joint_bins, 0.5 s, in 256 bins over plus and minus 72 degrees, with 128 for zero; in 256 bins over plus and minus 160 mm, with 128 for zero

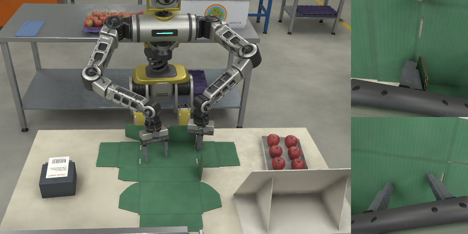R joints 67 23 -90 81 60 -69 47, 510 -71 17, 23 7 -97, 27 -96 0, 76. L joints 87 26 -119 88 86 -58 53, 462 121 22, 5 -1 -100, -22 -98 0, 0. Torso joints 421. Base. Camera 1730 -169 1062, -81 12 -57, 12 99 3

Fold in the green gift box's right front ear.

128 128 128 128 128 128 128 177 141 140 134 146 125 123 146 19 128 128 128 128
